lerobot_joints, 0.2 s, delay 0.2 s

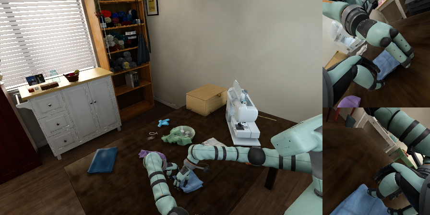R joints 102 0 -48 43 102 -73 -15, 585 235 44, 0 10 -100, 3 99 10, 23, tips 12 21 104, 18 57 105, 4 57 105. L joints 81 52 -35 59 139 -108 -38, 662 229 45, -1 -8 -100, 3 100 -8, 22, tips 13 -22 104, 18 -57 105, 3 -57 105. Torso joints 79. Base. Camera 84 600 845, 77 -44 -47, -54 -84 -8
{"right_j1.pos": 102.3, "right_j2.pos": 0.4, "right_j3.pos": -48.3, "right_j4.pos": 42.9, "right_j5.pos": 102.4, "right_j6.pos": -72.6, "right_j7.pos": -15.3, "right_grip.pos": 28, "right_thumb_x.pos": 12.3, "right_thumb_y.pos": 21.3, "right_thumb_z.pos": 104.0, "right_index_x.pos": 17.6, "right_index_y.pos": 57.2, "right_index_z.pos": 104.7, "right_middle_x.pos": 3.7, "right_middle_y.pos": 56.5, "right_middle_z.pos": 105.0, "left_j1.pos": 81.2, "left_j2.pos": 51.8, "left_j3.pos": -34.9, "left_j4.pos": 58.6, "left_j5.pos": 139.1, "left_j6.pos": -108.0, "left_j7.pos": -37.5, "left_grip.pos": 28, "left_thumb_x.pos": 12.7, "left_thumb_y.pos": -21.7, "left_thumb_z.pos": 104.5, "left_index_x.pos": 17.9, "left_index_y.pos": -56.8, "left_index_z.pos": 105.2, "left_middle_x.pos": 3.5, "left_middle_y.pos": -56.7, "left_middle_z.pos": 105.4, "t1.pos": 79.2, "forward.pos": 0.0, "left.pos": 0.0, "turn_left.pos": 0.0}

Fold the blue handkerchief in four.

{"right_j1.pos": 102.4, "right_j2.pos": 0.8, "right_j3.pos": -48.1, "right_j4.pos": 43.5, "right_j5.pos": 102.5, "right_j6.pos": -72.9, "right_j7.pos": -14.8, "right_grip.pos": 29, "right_thumb_x.pos": 12.3, "right_thumb_y.pos": 20.9, "right_thumb_z.pos": 104.0, "right_index_x.pos": 17.5, "right_index_y.pos": 57.5, "right_index_z.pos": 104.5, "right_middle_x.pos": 3.7, "right_middle_y.pos": 56.5, "right_middle_z.pos": 105.0, "left_j1.pos": 81.6, "left_j2.pos": 52.0, "left_j3.pos": -35.0, "left_j4.pos": 58.6, "left_j5.pos": 139.3, "left_j6.pos": -108.3, "left_j7.pos": -37.0, "left_grip.pos": 29, "left_thumb_x.pos": 12.7, "left_thumb_y.pos": -20.6, "left_thumb_z.pos": 104.5, "left_index_x.pos": 18.1, "left_index_y.pos": -57.4, "left_index_z.pos": 105.6, "left_middle_x.pos": 3.5, "left_middle_y.pos": -57.5, "left_middle_z.pos": 105.3, "t1.pos": 79.1, "forward.pos": 0.1, "left.pos": 0.0, "turn_left.pos": 0.0}
